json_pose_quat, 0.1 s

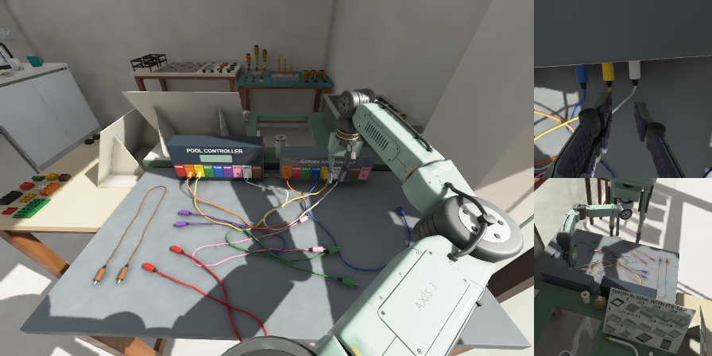R 787 -219 85, 2 0 -100, -7 -100 0, 27. Base. Camera 242 2 515, 77 2 -63, 2 -100 0
{"arm": {"position": [0.787, -0.219, 0.085], "rotation": [0.002, 0.999, -0.037, 0.011], "gripper": 0.027}, "base": [0.000, 0.000, 0.000]}

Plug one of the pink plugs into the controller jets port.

{"arm": {"position": [0.748, -0.183, 0.091], "rotation": [0.006, 0.986, -0.163, 0.033], "gripper": 0.046}}
